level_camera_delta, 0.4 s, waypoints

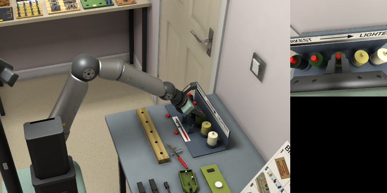R 246 1155 1302, 68 70 22, 30 0 -95, 13. Base. Camera 1241, 1 63 77, 100 -1 0

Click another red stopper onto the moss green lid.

R500500500499500501515 B500500500
